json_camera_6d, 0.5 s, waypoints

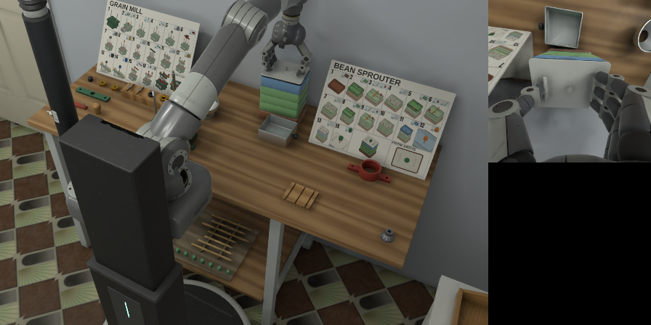R 148 -344 1854, -3 70 71, -92 -29 25, 91, tips 0 -59 176, 30 54 178, 0 56 178, -30 54 178. Base. Camera 1282, 2 -71 -70
{"arm": {"position": [0.148, -0.344, 1.854], "rotation": [-0.383, 0.648, -0.658, -0.923, -0.289, 0.252], "gripper": 0.091, "thumb": [0.000, -0.059, 0.176], "index": [0.030, 0.054, 0.178], "middle": [0.000, 0.056, 0.178], "ring": [-0.030, 0.054, 0.178]}, "base": [0.000, 0.000, 0.000]}

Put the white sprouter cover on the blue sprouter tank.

{"arm": {"position": [0.148, -0.338, 1.861], "rotation": [-0.383, 0.648, -0.659, -0.923, -0.290, 0.251], "gripper": 0.088, "thumb": [0.000, -0.058, 0.176], "index": [0.030, 0.054, 0.179], "middle": [0.000, 0.056, 0.179], "ring": [-0.030, 0.053, 0.178]}, "base": [0.000, 0.000, 0.000]}
